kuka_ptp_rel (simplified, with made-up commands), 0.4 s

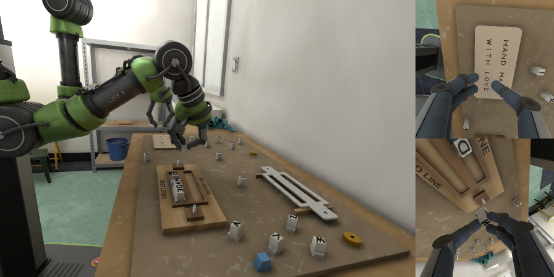R joints -8 16 108 13 -93 -148, 544 -63 907, -20 48 -86, -95 12 28, 7, tips 0 -14 145, 12 13 147, -12 8 146. L joints -4 -9 139 -11 -91 -167, 413 221 899, -1 0 -100, 97 23 -1, 22, tips 0 20 146, 12 -19 147, -12 -19 146. Torso joints 569. Base. Camera 596 -625 1080, 2 96 -27, 100 0 7

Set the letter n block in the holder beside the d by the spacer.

R: PTP_REL {A1 6.47, A2 -2.11, A3 0.66, A4 2.80, A5 -0.27, A6 -4.66}
R: GRIP(0.0)
L: GRIP(21.4)
